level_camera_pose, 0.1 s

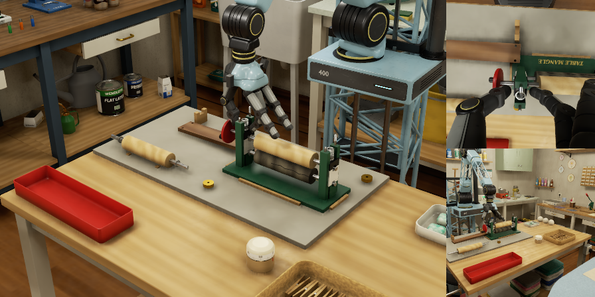R 40 782 1620, 0 100 0, 76 0 -65, 36, tips 0 -31 176, 30 122 159, 0 28 178, -30 123 158. Base. Camera 936, -1 47 88, 100 2 0
R510696655500600500576500435036t500500500i500500500m500500500r500500500 B500500500

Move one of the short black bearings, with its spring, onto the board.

R510699655500600500576500435036t500500499i500503497m500501500r500502499
